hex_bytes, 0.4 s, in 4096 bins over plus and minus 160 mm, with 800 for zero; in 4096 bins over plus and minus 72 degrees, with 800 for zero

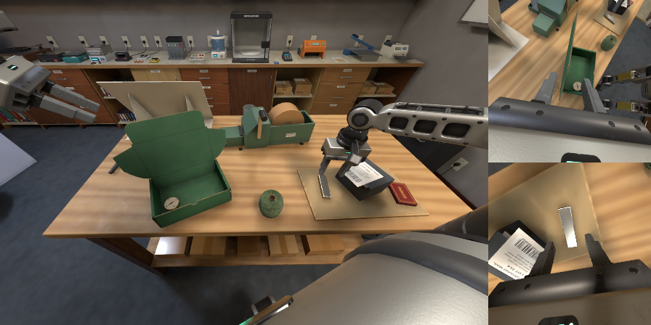R 292 410 355, 0 100 -1, -99 0 11, 54. L -343 180 333, 63 72 29, 41 0 -91, 44. Base. Head -24 46. Camera 510, 0 72 70, 100 0 0

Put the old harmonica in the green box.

7FD7EE80B7F57FD81183380080080080080080099F800800800800800
